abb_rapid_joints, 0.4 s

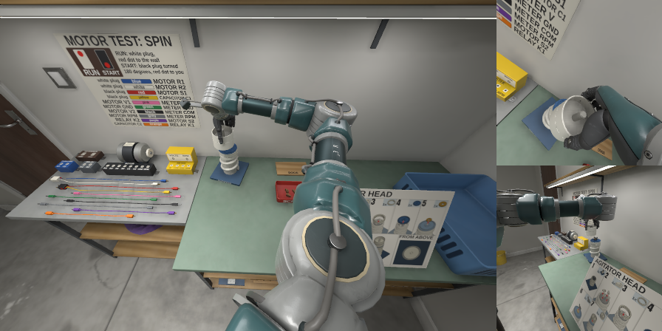R joints 89 79 -85 100 54 -85 77, 520 -486 294, 0 0 -100, 55 -83 0, 81, tips 15 1 125, 22 98 125, 4 97 125, -13 91 122, -27 92 108. Torso joints 769. Base. Head -55 45. Camera 99 -73 693, 40 -58 -71, -82 -57 0
MoveAbsJ [88.6,79.5,-84.7,100.0,54.0,-85.4,77.1], vmax, fine, tool0;
g_MoveTo 81.2;
Set_thumb [15.3,1.3,124.9];
Set_index [21.6,97.7,124.7];
Set_middle [4.1,97.3,125.3];
Set_ring [-12.5,90.7,121.8];
Set_little [-27.4,92.1,108.2];
Set_torso [769.0];
Set_base [0.0,0.0,0.0];
Set_head [-55.0,45.1];

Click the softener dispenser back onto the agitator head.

MoveAbsJ [87.0,77.3,-85.9,89.0,53.8,-77.8,71.6], vmax, fine, tool0;
g_MoveTo 66.4;
Set_thumb [17.8,55.4,113.9];
Set_index [20.2,61.3,123.3];
Set_middle [4.6,80.1,124.3];
Set_ring [-12.4,85.5,121.8];
Set_little [-27.4,92.0,108.4];
Set_torso [770.3];
Set_base [-0.1,0.0,0.0];
